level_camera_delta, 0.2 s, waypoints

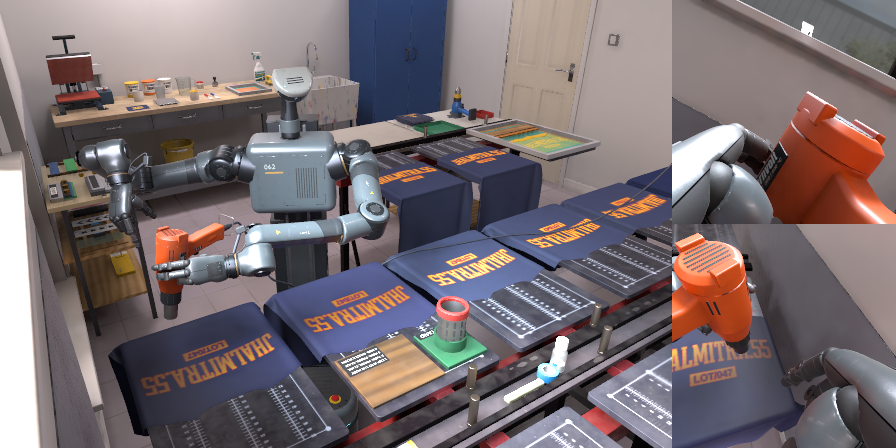R -552 625 1270, 33 92 23, -19 31 -93, 71, tips 17 -13 122, 29 105 124, 6 44 75, -13 40 67. L -428 661 1116, -89 28 36, 44 30 85, 74, tips 17 -5 124, 28 -100 126, 6 -92 125, -14 -43 56. Base. Camera 937, -1 44 90, 100 2 0

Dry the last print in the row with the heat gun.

R500500501500500500499t500500500i500500501m500501500r500500500 L489486489498493502485t508451489i503514503m497525496r500500500 B500500500
